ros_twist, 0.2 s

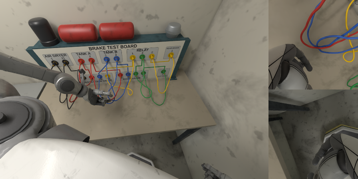R 262 -262 101, 44 87 -24, 1 -27 -96, 9, tips 17 33 122, 18 69 124, 7 47 80, -11 44 71. L 377 276 201, 41 -85 -33, 5 -33 94, 31, tips 14 -18 123, 17 -83 124, 7 -47 80, -11 -43 72. Base. Head 22 52. Camera 121 29 697, 58 23 -78, 37 -93 0

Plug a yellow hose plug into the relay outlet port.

right_twist: {linear: {x: 0.002, y: -0.002, z: -0.001}, angular: {x: 0.00, y: 0.00, z: 0.00}}
right_gripper: {position: 0.009}
right_thumb: {thumb_x: 0.000, thumb_y: 0.000, thumb_z: 0.000}
right_index: {index_x: 0.000, index_y: 0.000, index_z: 0.000}
right_middle: {middle_x: 0.000, middle_y: 0.000, middle_z: 0.000}
right_ring: {ring_x: 0.000, ring_y: 0.000, ring_z: 0.000}
left_twist: {linear: {x: -0.018, y: 0.001, z: -0.005}, angular: {x: -0.18, y: -0.03, z: 0.00}}
left_gripper: {position: 0.031}
left_thumb: {thumb_x: 0.000, thumb_y: 0.000, thumb_z: 0.000}
left_index: {index_x: 0.000, index_y: 0.000, index_z: 0.000}
left_middle: {middle_x: 0.000, middle_y: 0.000, middle_z: 0.000}
left_ring: {ring_x: 0.000, ring_y: 0.000, ring_z: 0.000}
cmd_vel: {linear: {x: 0.000, y: 0.000}, angular: {z: 0.00}}
head: {pan: 0.00, tilt: 0.00}
